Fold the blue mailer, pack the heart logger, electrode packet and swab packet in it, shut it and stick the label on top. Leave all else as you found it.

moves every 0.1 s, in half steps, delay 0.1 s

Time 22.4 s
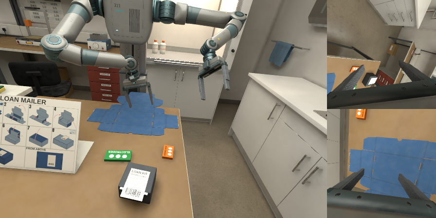C531 R475623460526597500403526501128e376543440 L561571413502559419546428448128e609497528

L354442462463568500500
L347454487469572498500
L343468510474576496500
L345486534480576493500
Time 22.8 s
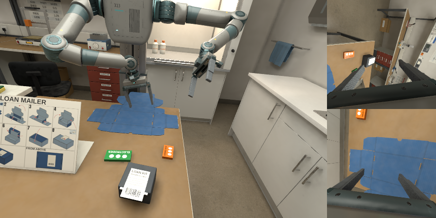C531 R475623460526597500403526501128e376543440 L540564408473545415528419449128e609497524

L352504555485576491500e495504463
L364520573490576487500e493502464
L379536589497576482500
L397552600501574478500
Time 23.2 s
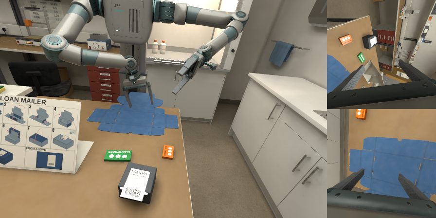C531 R475623460526597500403526501128e376543440 L516565416442541430500414450128e608497519

L416566608504572474500e490514467
L437576612507568471500e491518469
L458586611507564466500e491518469
L481592608508560462500e490514467
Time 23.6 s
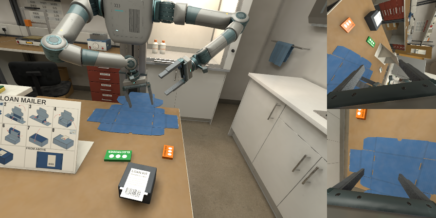C531 R475623460526597500403526501128e376543440 L503576434425552458468417454128e607499514

L500596602509556459500e492516471
L516596593510550457500e492516471
L531594583507546456500e490520472
L546592572507542456500e491520473
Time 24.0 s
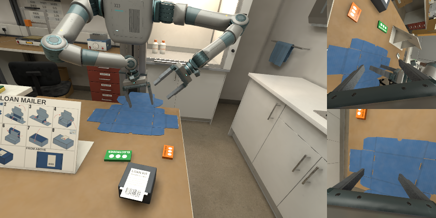C531 R475623460526597500403526501128e376543440 L503592450430570484438430465128e605501509

L558586560505536455500e489518474
L564580549505532455500e492516475
L568572536503528455500e490520476
L572566526501526456500
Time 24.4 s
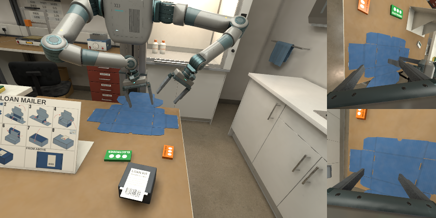C531 R475623460526597500403526501128e376543440 L513607459448586499417449479128e604504506

L573556519499522457500
L570548511498520460500e491516480
L568540506497516462500e491520484
L563534499496514465500
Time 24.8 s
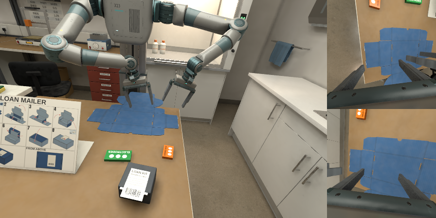C531 R475623460526597500403526501128e376543440 L526617462472596504404473491128e603508502

L559528496495512467500
L551522493495510472500
L546518491493508475500
L540512492495506478500
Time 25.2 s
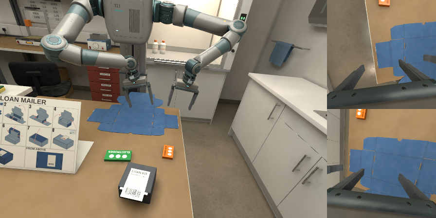C531 R475623460526597500403526501128e376543440 L535621461487599503401487498128e602509501

L534510492494504481500
L525506493496502484500e497514497
L518504497497502488500e500510500
L510502498
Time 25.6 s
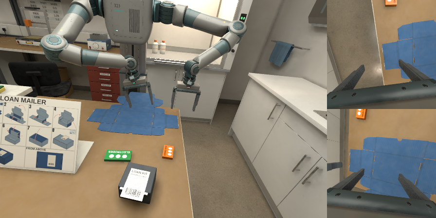C531 R475623460526597500403526501128e376543440 L540623460498600501400498500128e601510500

L504500500498502496500
hold
hold
hold
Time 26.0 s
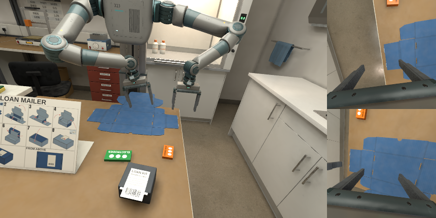C531 R475623460526597500403526501128e376543440 L541624460500600500400500501128e601511500

hold
hold
L497496503
hold
hold
L496496502
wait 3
R498556501500500500460 L498554501500500500460
R498606501500498500460e505554528 L498604501500498500460
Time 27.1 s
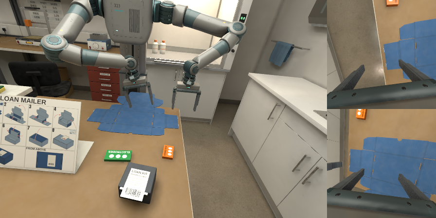C531 R475623460526597500403526501128e376543440 L541623460500600500400500501128e601511500

R496606502500498500460e505552528 L499604503500498500460
R497562499500500500460 L498562501499500498460
R498520501499500498460 L499520503499500498460
R497504503500500500460 L498502505499500498460
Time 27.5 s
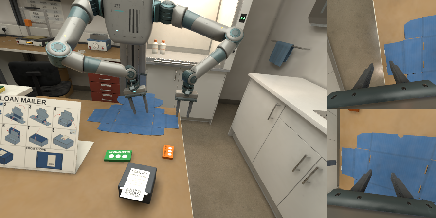C531 R475637460526597500403526501046e377551444 L541638459500600500400500501035e598519495

R497498503500500500460 L500498504500500500466
R499498503500500500483
R498498501
hold
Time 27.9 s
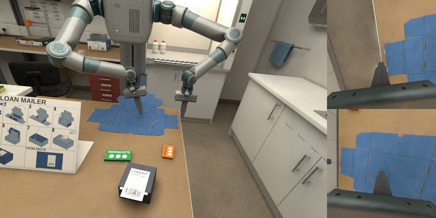C531 R475638460526597500403526500000e377551444 L541638460500600500400500501000e598519495

hold
L496496502
hold
hold
R499520503 L496522502498500501500
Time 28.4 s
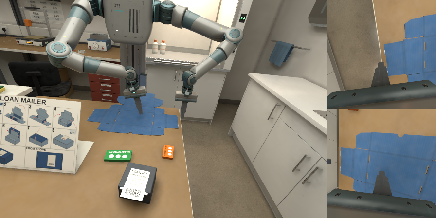C531 R475638460526597500403526500000e377551444 L541638460500600500400500501000e598519495

R499544503 L494544501
R499562503497500499500 L494558501e478532474
R498564501 L491554499
R498544501 L483536501
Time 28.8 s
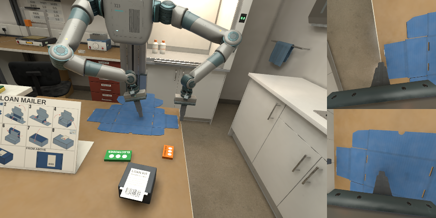C531 R475646460526597500403526500000e377555447 L540646459500600500400500500000e595523492

R498524501 L475518502
L477506501
L483500501
L487494501
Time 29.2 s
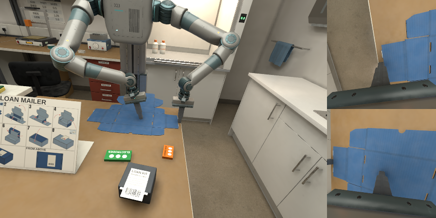C531 R475647460526596499404526500000e377556448 L538648460501600500400501500000e593525490

L487486501
L485472500
L481460502
L477452501
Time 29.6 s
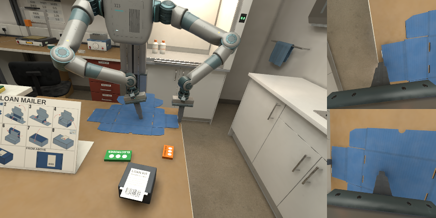C531 R475647460526597499403526500000e377556448 L538645460501600500400501500000e594524491

L470448502
L463448500499500507500
L455452502499500513500e508478503
L449462502500502526500
